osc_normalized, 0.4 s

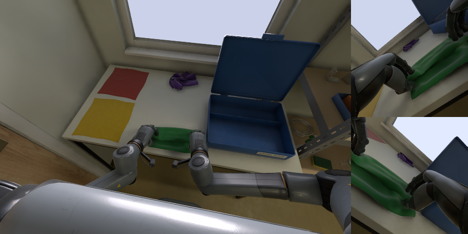R 429 -19 823, 35 3 -94, 94 6 35, 20, tips 17 29 123, 25 65 124, 6 66 124, -14 65 121. L 419 174 823, 34 -7 -94, -94 7 -34, 19, tips 17 -30 124, 25 -65 124, 6 -65 124, -14 -65 121. Base. Head 10 56. Camera 120 12 1476, 55 10 -83, 17 -99 0

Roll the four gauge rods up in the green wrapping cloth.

[-0.084, -0.002, -0.018, 0.000, 0.000, 0.000, 0.56, 0.000, 0.000, 0.000, 0.000, 0.000, 0.000, 0.000, 0.000, 0.000, 0.000, 0.000, 0.000, -0.070, -0.003, -0.013, 0.000, 0.000, 0.000, 0.55, 0.001, 0.008, -0.003, 0.000, 0.000, 0.000, 0.000, 0.000, 0.000, 0.000, 0.000, 0.000, 0.000, 0.000, 0.000, 0.000, 0.000]
